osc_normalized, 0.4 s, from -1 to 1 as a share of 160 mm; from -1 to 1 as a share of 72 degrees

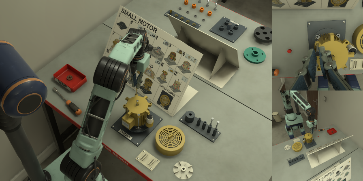R 501 184 240, 0 -1 -100, 28 -96 1, 9. Base. Camera -235 -498 1458, 45 42 -78, 69 -72 1

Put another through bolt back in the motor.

[-0.001, 0.002, -0.097, 0.002, 0.000, 0.693, 1.00, 0.000, 0.000, 0.000]
